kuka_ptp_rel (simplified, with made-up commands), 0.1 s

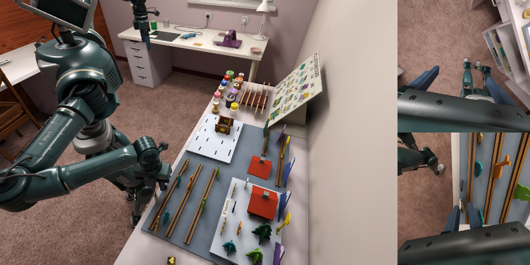R joints 100 130 -108 135 -101 87 -53, 172 -467 969, 1 1 -100, 86 -51 1, 19. L joints -19 129 42 120 130 -85 49, 338 244 1201, 0 0 -100, 0 -100 0, 110. Torso joints 458. Base. Camera 161 -849 1601, 29 64 -71, 91 -40 0

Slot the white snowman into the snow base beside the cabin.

R: PTP_REL {A1 -0.26, A2 1.15, A3 -0.26, A4 -0.32, A5 -0.24, A6 -0.66, A7 -2.29}
L: PTP_REL {A1 0.07, A2 -0.04, A3 0.00, A4 0.06, A5 0.01, A6 -0.03, A7 0.03}
